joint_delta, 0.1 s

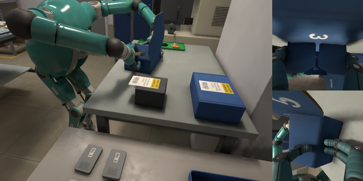R joints 109 81 -93 97 -15 42 -102, 554 -122 926, 10 87 -48, 23 -49 -84, 28, tips 0 -22 127, 12 23 130, -12 23 131. L joints 108 72 -95 93 -18 42 2, 553 89 880, 2 -85 -53, 100 2 0, 126, tips 0 80 142, 12 -83 142, -12 -86 139. Torso joints 382. Base. Camera 822 -882 1246, -28 79 -54, 93 35 3

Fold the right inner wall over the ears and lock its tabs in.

R613498408553358431646504t500496503i500500500m500500500 L500498500501500496500500t500499501i500503502m500500500 B500500500
